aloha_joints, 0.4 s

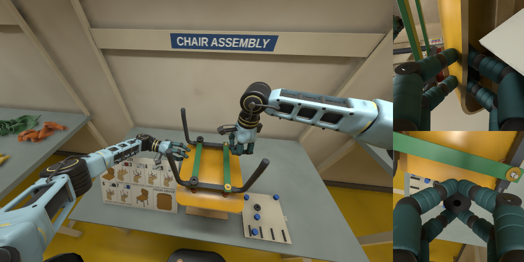R joints 105 38 -100 104 -79 87 -129, 456 -123 1104, -1 -1 -100, 97 23 -1, 0, tips 20 -6 129, 19 6 129, -19 5 128, -19 -9 130. L joints 56 36 -82 55 -19 73 61, 511 88 979, -11 -98 -17, 10 16 -98, 1, tips 18 10 130, 19 -7 130, -19 -7 131, -19 11 130. Torso joints 799. Base. Camera 137 8 1503, 72 6 -70, 8 -100 0
[0.976, 0.625, -1.431, 0.955, -0.332, 1.272, 1.064, 0.01, 0.018, 0.010, 0.130, 0.019, -0.007, 0.130, -0.019, -0.007, 0.131, -0.019, 0.011, 0.130, 1.825, 0.667, -1.749, 1.814, -1.383, 1.514, -2.246, 0.00, 0.020, -0.006, 0.129, 0.019, 0.006, 0.129, -0.019, 0.005, 0.128, -0.019, -0.009, 0.130, 0.799, 0.000, 0.000, 0.000]

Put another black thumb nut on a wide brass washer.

[0.981, 0.632, -1.435, 0.968, -0.338, 1.261, 1.071, 0.00, 0.018, -0.016, 0.114, 0.018, 0.023, 0.111, -0.019, 0.027, 0.107, -0.018, -0.030, 0.092, 1.736, 0.369, -1.726, 1.280, -1.399, 1.518, -2.793, 0.00, 0.019, 0.002, 0.125, 0.019, -0.010, 0.121, -0.019, -0.008, 0.122, -0.019, 0.007, 0.122, 0.799, 0.000, 0.000, 0.000]
